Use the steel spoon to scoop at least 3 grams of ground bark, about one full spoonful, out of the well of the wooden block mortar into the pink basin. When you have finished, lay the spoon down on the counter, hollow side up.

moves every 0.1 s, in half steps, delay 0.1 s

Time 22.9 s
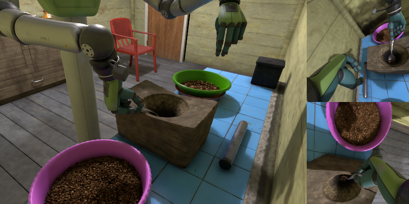C529 R495571374569555548449583478000t515540624i517551625m506545563r490543556l478542551e400518398 L556535403501600501511499599023t515472625i523434626m506434625r490460566l479461559e523511496

hold
hold
hold
hold
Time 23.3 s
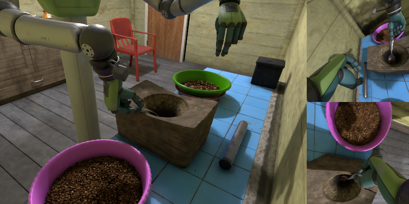C529 R495571374569555548449583478000t515540624i517551625m506545563r490543556l478542551e400518398 L556535403501600501511499599023t515472625i523434626m506434625r490460566l479461559e523511496

hold
R496504498506498492500
R495510497511498485500
R492512494517500479500
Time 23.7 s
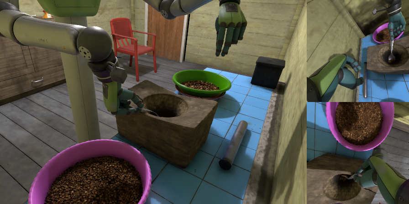C529 R494572373571549551454587481000t515540624i517551625m506545563r490543556l478542551e398519398 L556535403501600501511499599023t515472625i523434626m506434625r490460566l479461559e523511496

R491510496521500474500
R489506495523500471500
R486506491523502471500
R483500490522504473500
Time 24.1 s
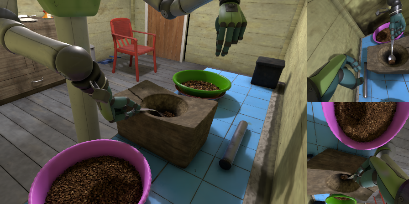C529 R492572372579525556472596496000t515540624i517551625m506545563r490543556l478542551e395523399 L556535403501600500511499599023t515472625i523434626m506434625r490460566l479461559e523511496

R478494490523504471500
R474482490521506470500
R471476491520506472500
R473474492518506475500
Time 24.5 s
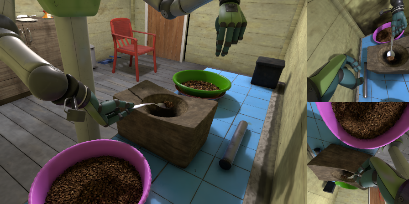C529 R487568370584498555494599513000t515540624i517551625m506545563r490543556l478542551e389528401 L556535403501600500511499599023t515472625i523434626m506434625r490460566l479461559e523511496

R481478493513504482500
R488488497507502490500
hold
hold
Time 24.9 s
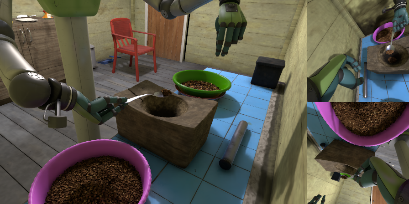C529 R484564369584488553502598519000t515540624i517551625m506545563r490543556l478542551e386529402 L556535403501600501511499599023t515472625i523434626m506434625r490460566l479461559e523511496

hold
hold
hold
hold
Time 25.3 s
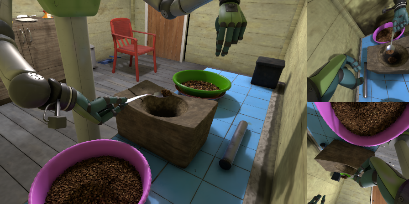C529 R484565369584488553502598519000t515540624i517551625m506545563r490543556l478542551e386529402 L556535403501600501511499599023t515472625i523434626m506434625r490460566l479461559e523511496

hold
hold
hold
hold
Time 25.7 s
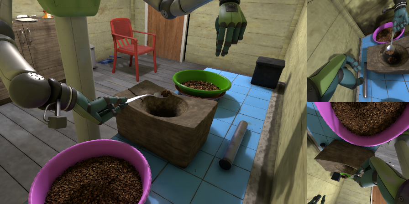C529 R484565369584488553502598519000t515540624i517551625m506545563r490543556l478542551e386529402 L556535403501600501511499599023t515472625i523434626m506434625r490460566l479461559e523511496

hold
hold
hold
hold
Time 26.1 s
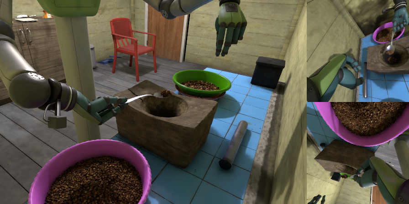C529 R484565369584488553502598519000t515540624i517551625m506545563r490543556l478542551e386529402 L556535403501600501511499599023t515472625i523434626m506434625r490460566l479461559e523511496

hold
hold
R493500492500502500500
R484498483497502501500
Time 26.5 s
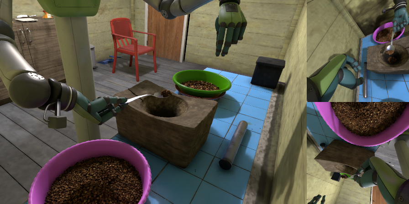C529 R484565368584488552502598519000t515540624i517551625m506545563r490543556l478542551e386529401 L556535403501600501511499599023t515472625i523434626m506434625r490460566l479461559e523511496

R468496469494504504500
R456492457490506506500
R445492448490506506500
R441492443490508506500
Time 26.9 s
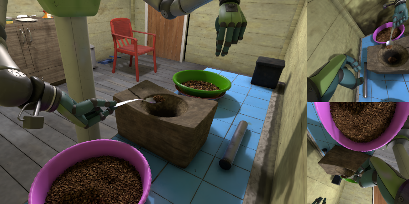C529 R474564359587495550499599512000t515540624i517551625m506545563r490543556l478542551e379528399 L556535403501600500511499599023t515472625i523434626m506434625r490460566l479461559e523511496

R440490441488508507500
R440490441487508509500e462478478
R443490442487506509500
R452492451486504511500
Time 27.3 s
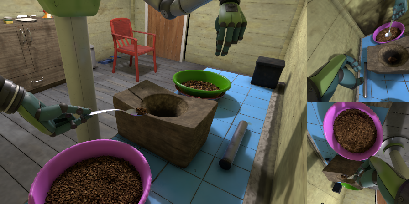C529 R461562346589505545493600503000t515540624i517551625m506545563r490543556l478542551e371524394 L556535403501600500511499599023t515472625i523434626m506434625r490460566l479461559e523511496

R471490464484500515500
R485486475481496517500
R501484485477494520500
R511486492476490524500
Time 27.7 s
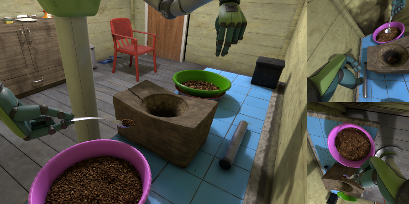C529 R457560340587523544480597488000t515540624i517551625m506545563r490543556l478542551e369519391 L556535403501600501511499599023t515472625i523434626m506434625r490460566l479461559e523511496

R513486495476490524500
R515484496476490524500
R513484495476490524500
R515486496476488524500
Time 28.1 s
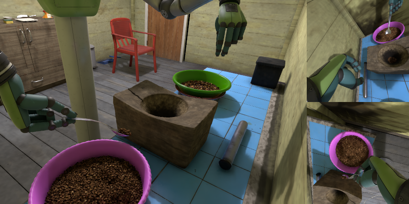C529 R460558339577547544465588468000t515540624i517551625m506545563r490543556l478542551e372514388 L556535403501600501511499599023t515472625i523434626m506434625r490460566l479461559e523511496

R514486498476490524500
R516486499476490524500
R516486499477490525500
R517486497477490525500
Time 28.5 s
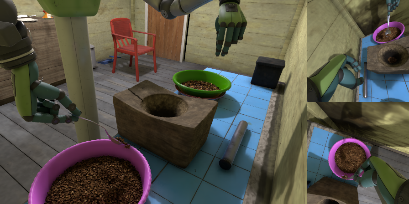C529 R463556338563567539453573450000t515540624i517551625m506545563r490543556l478542551e377510386 L556535403501600501511499599023t515472625i523434626m506434625r490460566l479461559e523511496

R515486496476490522500
R512490499481492517500
R507494499487494514500e513484495
R507492499491496509500
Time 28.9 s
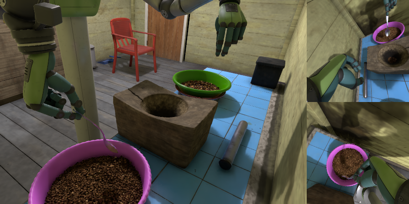C529 R465554337550580532447558437000t515540624i517551625m506545563r490543556l478542551e382506385 L556535403501600501511499599023t515472625i523434626m506434625r490460566l479461559e523511496

R506486505498500504500
R509476513504504500500
R517456521510510498500
R526436530515514496500
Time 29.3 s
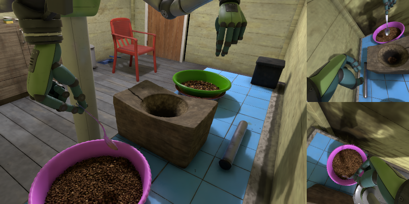C529 R467548340550580532445558441000t515540624i517551625m506545563r490543556l478542551e384504385 L556535403501600501511499599023t515472625i523434626m506434625r490460566l479461559e523511496

R529430538517514497500
R532430544517514497500
R540450552514514498500
R548470558513512500500
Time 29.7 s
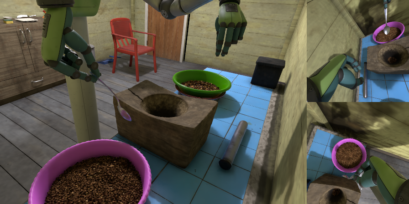C529 R475534350556575535440566454000t515540624i517551625m506545563r490543556l478542551e390501385 L556535403501600501511499599023t515472625i523434626m506434625r490460566l479461559e523511496

R553494567512510503500e542498513
R557510571509508504500
R556520568508506506500
R551528561506506505500
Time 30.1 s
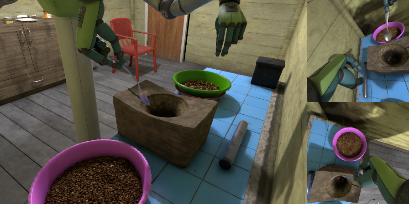C529 R487535365556574537435567463000t515540624i517551625m506545563r490543556l478542551e400502389 L556535403501600501511499599023t515472625i523434626m506434625r490460566l479461559e523511496

R539538545502504505500e531508519
R528548531500502504500e520500509
R518552517498500504500e514504509
R512552512498500504500e512510512
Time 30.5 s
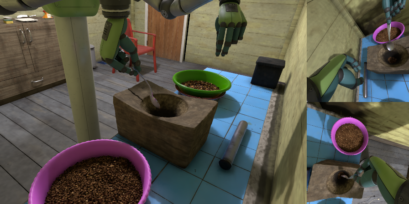C529 R493545373553576537432564465000t515540624i517551625m506545563r490543556l478542551e405503392 L556535403501600501511499599023t515472625i523434626m506434625r490460566l479461559e523511496

R506538505498500504500
R505524504
R504512502
hold
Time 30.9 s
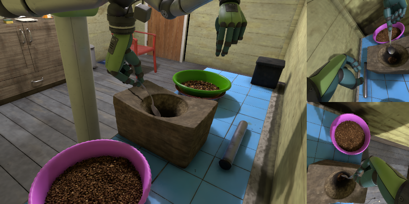C529 R495551374552577536431563464000t515540624i517551625m506545563r490543556l478542551e407505394 L556535403501600501511499599023t515472625i523434626m506434625r490460566l479461559e523511496

hold
hold
R503512499496500503500
R508528502495500506500
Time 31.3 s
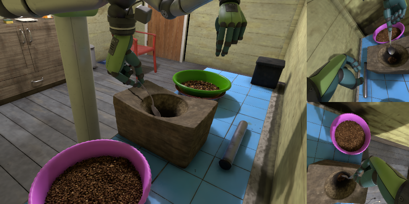C529 R495552373552578535431562464000t515540624i517551625m506545563r490543556l478542551e408505394 L556535403501600501511499599023t515472625i523434626m506434625r490460566l479461559e523511496

R512540503494500508500
R514544502495500506500
R509544500500500500500
R503540499509500491500
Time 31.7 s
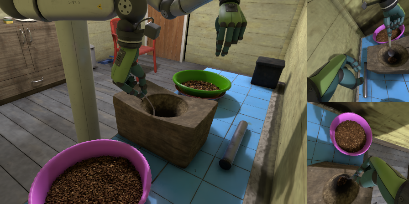C529 R497562374549581533428559462000t515540624i517551625m506545563r490543556l478542551e412506398 L556535403501600501511499599023t515472625i523434626m506434625r490460566l479461559e523511496

R492536494516500481500
R485534489518500475500
R484534488522500473500
R486532491523500471500
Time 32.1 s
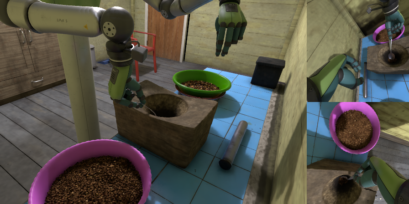C529 R495569372561566544440575471000t515540624i517551625m506545563r490543556l478542551e405513398 L556535403501600500511499599023t515472625i523434626m506434625r490460566l479461559e523511496

R494526495523500471500
R495518496523500471500
R496512498520500472500
R493508497520500472500
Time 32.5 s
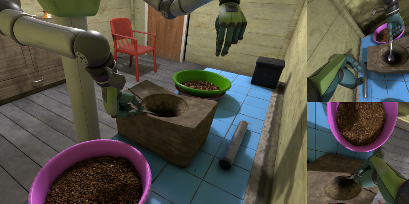C529 R495572372573544553458589485000t515540624i517551625m506545563r490543556l478542551e400519398 L556535403501600500511499599023t515472625i523434626m506434625r490460566l479461559e523511496

R489506495523500471500
R486506493523502471500
R481500493523504471500
R477492493522504473500
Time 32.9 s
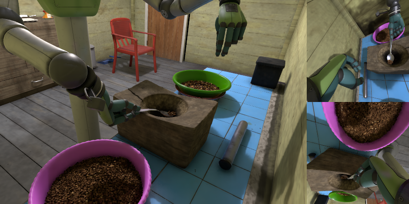C529 R492572370580517557478598501000t515540624i517551625m506545563r490543556l478542551e396523400 L556535403501600500511499599023t515472625i523434626m506434625r490460566l479461559e523511496

R469482494520506472500
R468474494520506472500e453524502
R471476495518506475500
R478478494513504482500
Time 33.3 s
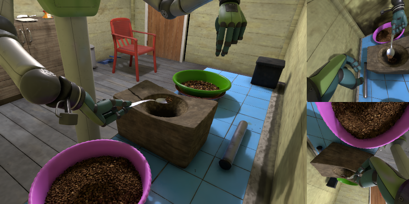C529 R485566369584493554498599516000t515540624i517551625m506545563r490543556l478542551e387528400 L556535403501600500511499599023t515472625i523434626m506434625r490460566l479461559e523511496

R489488499507502490500
R496496500t506524489
R500500500501500498500
hold
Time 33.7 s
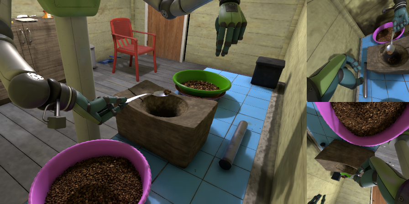C529 R484564368584487553503598519000t515540624i517551625m506545563r490543556l478542551e385529401 L556535403501600501511499599023t515472625i523434626m506434625r490460566l479461559e523511496

hold
hold
hold
hold
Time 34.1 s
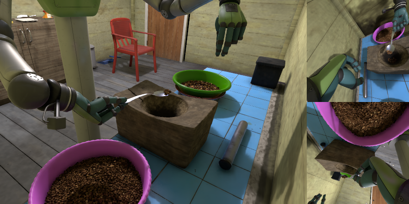C529 R484564368584487553503598519000t515540624i517551625m506545563r490543556l478542551e386529401 L556535403501600501511499599023t515472625i523434626m506434625r490460566l479461559e523511496

hold
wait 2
R492500494497500501500
R483498485496502503500
R468496469496504505500
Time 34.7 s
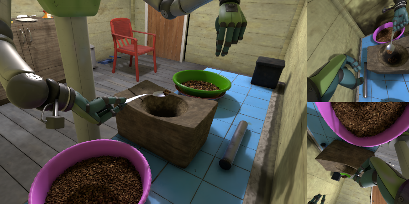C529 R482564367584489552502598518000t515540624i517551625m506545563r490543556l478542551e384529400 L556535403501600501511499599023t515472625i523434626m506434625r490460566l479461559e523511496

R456494457493506506500
R446492446489506506500
R440492441488506507500
R440490441489508508500
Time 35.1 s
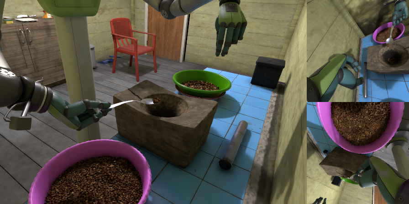C529 R471563356587497549498599510000t515540624i517551625m506545563r490543556l478542551e377526397 L556535403501600500511499599023t515472625i523434626m506434625r490460566l479461559e523511496

R440490441489508508500
R446490446487506509500
R453490449484504510500
R469490463482500514500
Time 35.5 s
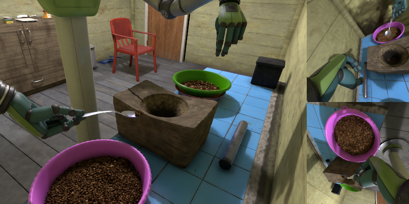C529 R459561343589508545491600500000t515540624i517551625m506545563r490543556l478542551e371522393 L556535403501600500511499599023t515472625i523434626m506434625r490460566l479461559e523511496

R485488475480496519500
R502484486479492521500
R511486492476490522500
R515486496476490524500e505474485
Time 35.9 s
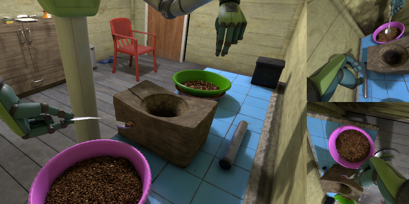C529 R458559339584528546477596484000t515540624i517551625m506545563r490543556l478542551e371518390 L556535403501600501511499599023t515472625i523434626m506434625r490460566l479461559e523511496

R515484496476490524500
R513484495476490524500
R514486498476490524500
R514486498476490524500
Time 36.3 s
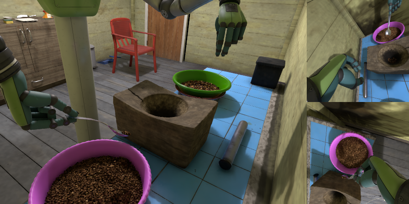C529 R461557339573552545462585464000t515540624i517551625m506545563r490543556l478542551e374512387 L556535403501600501511499599023t515472625i523434626m506434625r490460566l479461559e523511496

R514486498477490525500
R515486496477488525500
R517486497476488524500
R514488498476490522500
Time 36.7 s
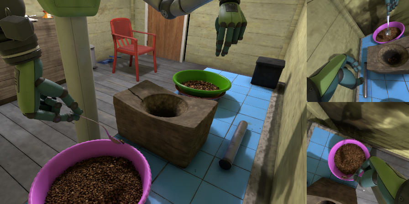C529 R464555338558571539452569446000t515540624i517551625m506545563r490543556l478542551e379507385 L556535403501600501511499599023t515472625i523434626m506434625r490460566l479461559e523511496

R512488499480492519500
R509492500487494514500
R506494501491498509500
R507488503498502504500
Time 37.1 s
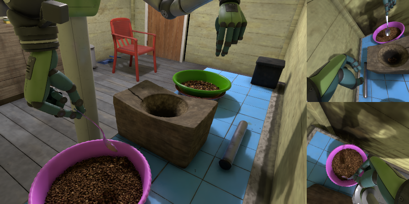C529 R465553338548581532447556437000t515540624i517551625m506545563r490543556l478542551e383505385 L556535403501600501511499599023t515472625i523434626m506434625r490460566l479461559e523511496

R510476511504504500500
R516456523510508498500
R523436531513514495500
R529430536516516494500e518474495
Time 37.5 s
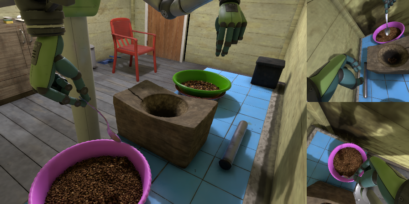C529 R469544342551579534444561444000t515540624i517551625m506545563r490543556l478542551e385503385 L556535403501600501511499599023t515472625i523434626m506434625r490460566l479461559e523511496

R535430543517516497500
R540450552516512499500
R547470560515510501500
R553494567512510503500
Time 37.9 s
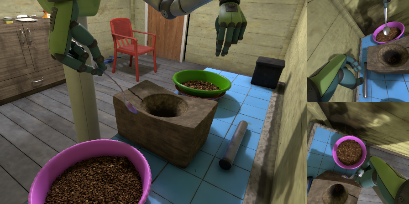C529 R477533353556574538440567457000t515540624i517551625m506545563r490543556l478542551e392499385 L556535403501600501511499599023t515472625i523434626m506434625r490460566l479461559e523511496

R557510571509508504500
R555522570508506506500
R551526561506506505500
R539538545502504505500e530506516
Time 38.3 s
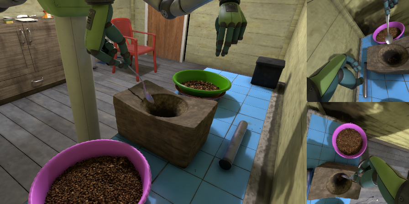C529 R489536368555574539435567465000t515540624i517551625m506545563r490543556l478542551e403502391 L556535403501600501511499599023t515472625i523434626m506434625r490460566l479461559e523511496

R526548530500502504500e516498508
R516552517498500504500e512504508
R513552510498500504500e512512512
R507540508498500504500
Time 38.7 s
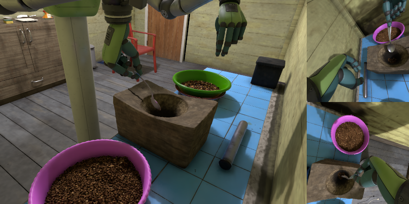C529 R494548373553576538432565465000t516540624i517551625m506545563r490543556l478542551e406503393 L556535403501600501511499599023t515472625i523434626m506434625r490460566l479461559e523511496

R503524504
R502512501
hold
hold
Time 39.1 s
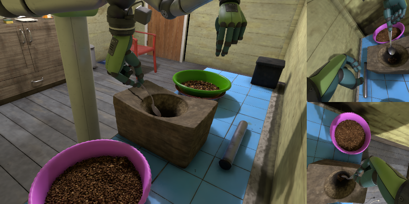C529 R494551374552577537432564465000t516540624i517551625m506545563r490543556l478542551e407504394 L556535403501600501511499599023t515472625i523434626m506434625r490460566l479461559e523511496

R500498500
R502500501497500501500
R506512501496500505500
R511526501494500508500
R515538501491502509500
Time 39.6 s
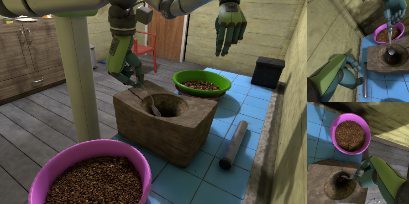C529 R495553374550579536430561463000t516540624i517551625m506545563r490543556l478542551e410504395 L556535403501600501511499599023t515472625i523434626m506434625r490460566l479461559e523511496

R517544501491502509500
R509542500497500501500
R502540496506500492500
R491538491513500482500
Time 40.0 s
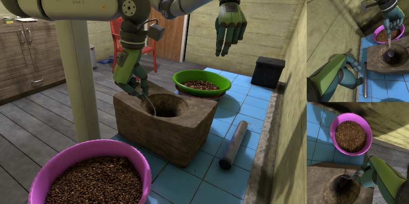C529 R498562374548581533428558462000t516540624i517551625m506545563r490543556l478542551e413506399 L556535403501600501511499599023t515472625i523434626m506434625r490460566l479461559e523511496

R485536489519500474500
R484534488522500473500
R486532491523500471500
R493526497523500471500
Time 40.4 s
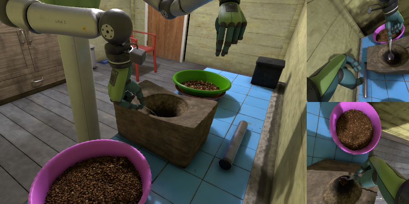C529 R496569372562565544440575472000t516540624i517551625m506545563r490543556l478542551e404514397 L556535403501600500511499599023t515472625i523434626m506434625r490460566l479461559e523511496

R495518497522500473500
R498514499523500471500
R497512501523500471500
R493510501522500473500
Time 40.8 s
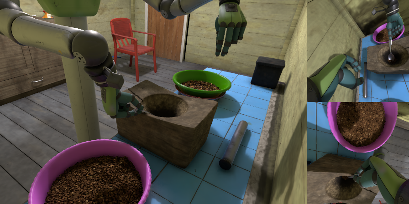C529 R495571371574542553459590486000t515540624i517551625m506545563r490543556l478542551e399519398 L556535403501600500511499599023t515472625i523434626m506434625r490460566l479461559e523511496

R487510499522502473500i504478489
R481500493521504470500e471518500
R474494494521504470500
R468482494521504470500
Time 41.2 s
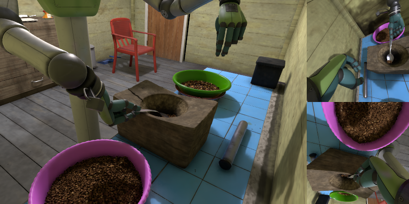C529 R492571370581517556479598501000t516540624i517551625m506545563r490543556l478542551e393523399 L556535403501600501511499599023t515472625i523434626m506434625r490460566l479461559e523511496

R469474496520506472500
R471474495517506477500
R477478498513504482500
R487488499508502488500
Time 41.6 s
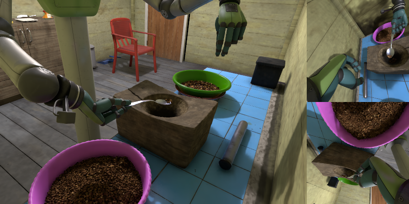C529 R485565369584493553498599515000t516540624i517551625m506545563r490543556l478542551e385528400 L556535403501600500511499599023t515472625i523434626m506434625r490460566l479461559e523511496

hold
hold
hold
hold
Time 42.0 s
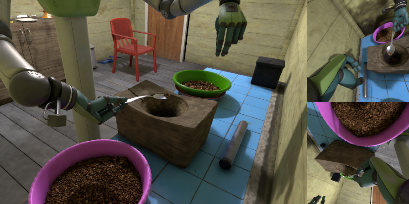C529 R484564369584489553502598518000t516540624i517551625m506545563r490543556l478542551e385529401 L556535403501600501511499599023t515472625i523434626m506434625r490460566l479461559e523511496

hold
hold
hold
hold
